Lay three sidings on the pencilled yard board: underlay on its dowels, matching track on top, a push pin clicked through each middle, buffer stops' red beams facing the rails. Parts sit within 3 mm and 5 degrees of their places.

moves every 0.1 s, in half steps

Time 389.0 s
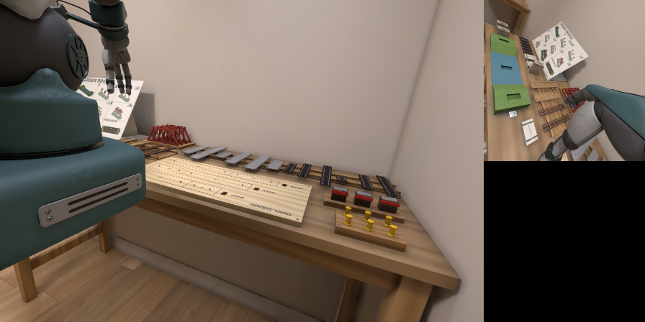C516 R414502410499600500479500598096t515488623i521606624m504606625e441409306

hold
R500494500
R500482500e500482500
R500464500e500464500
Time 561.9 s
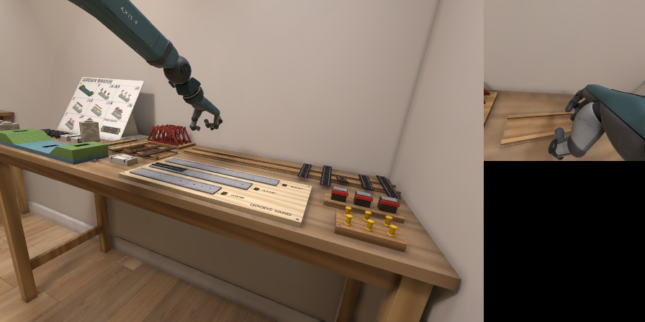C516 R469532450486594530587497549022t517521607i517573608m507543574e403449353

hold
R500500500
R500500500500500500500
hold
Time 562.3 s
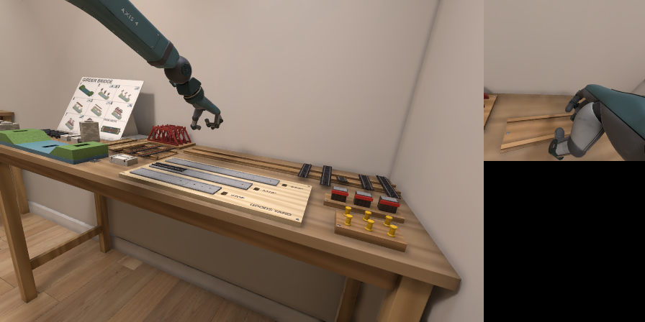C516 R469532451486594531587497549022t517521607i517573608m507543574e403450353

R500500500
B501500499
B505500494
B514500484
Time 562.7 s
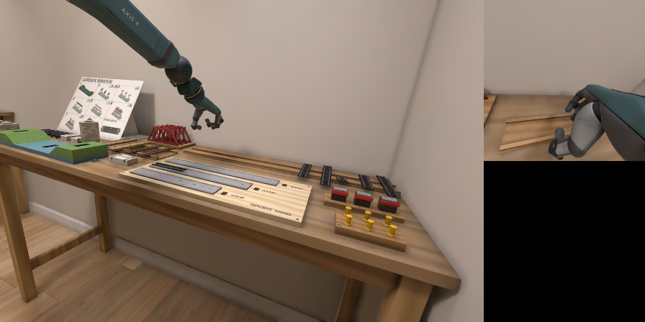C516 R470532451487594531588496548022t517521607i517573608m507543574e403450354

B525499470
R502502500 B535499457
B544498446
B552497438
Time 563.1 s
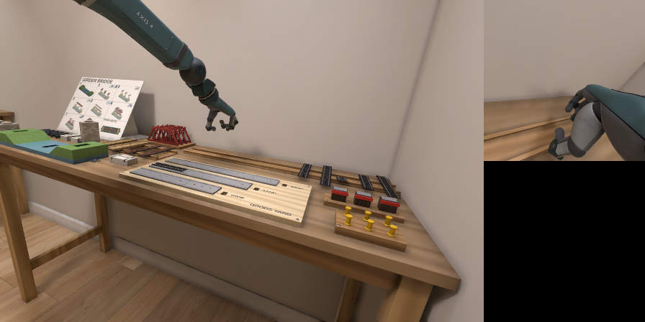C516 R486532450491594532593496537022t517521607i517573608m507543574e407450361

R502500500 B559496430
B564495425
B568495421
B571494418
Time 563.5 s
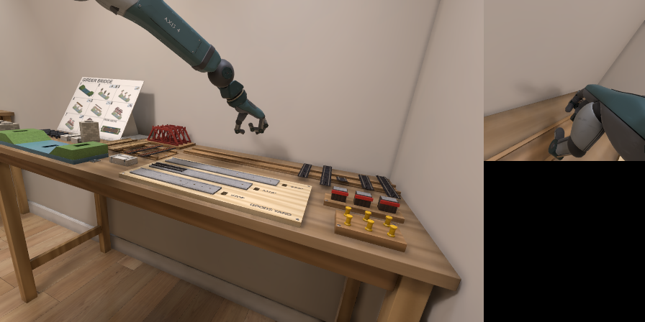C516 R512532444498594533599496516022t517521607i517573608m507543574e415450374

B571494418
B570494419
B567495424
B563495429
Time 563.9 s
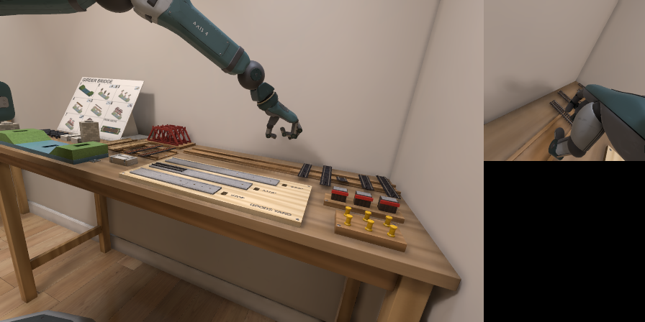C516 R538532431506594533600496493022t517521607i517573608m507543574e428450386

B558496435
B551496443
R500500500 B542497453
B533498464
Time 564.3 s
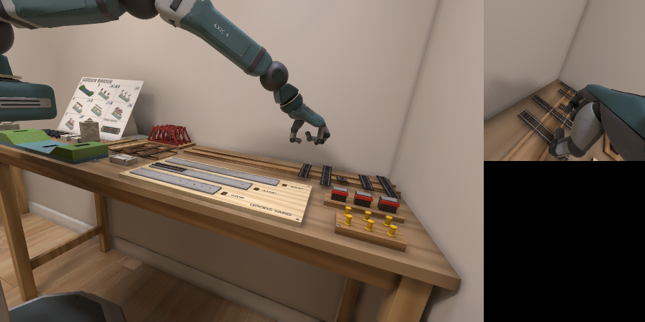C516 R555532419511594531597497476022t517521607i517573608m507543574e439450392

R497498500 B523498477
B513499487
R499498501
hold
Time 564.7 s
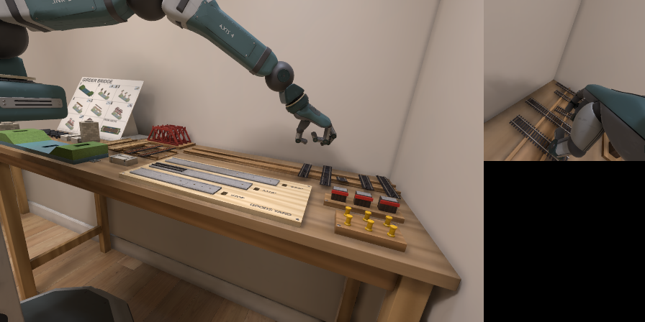C516 R558532419512594531596497474022t517521607i517573608m507543574e442450395

hold
hold
hold
hold
